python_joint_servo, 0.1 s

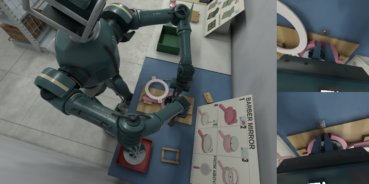R joints 96 3 -123 74 -69 58 141, 484 22 35, -3 8 -100, -98 -21 1, 12. L joints 91 42 -112 102 -91 61 -19, 454 158 38, 2 -15 -99, 98 22 -1, 13. Torso joints 403. Base. Camera 428 -308 856, -20 40 -89, 89 46 1
right.servo_j([1.681, 0.048, -2.140, 1.288, -1.210, 1.015, 2.455])
right.gripper.move(0.012)
left.servo_j([1.580, 0.730, -1.953, 1.772, -1.580, 1.058, -0.326])
left.gripper.move(0.013)
torso.move(0.403)
base.move(0.000, 0.000, 0.000)

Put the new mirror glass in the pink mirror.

right.servo_j([1.675, 0.041, -2.131, 1.286, -1.205, 1.002, 2.454])
left.servo_j([1.572, 0.726, -1.948, 1.774, -1.583, 1.038, -0.324])
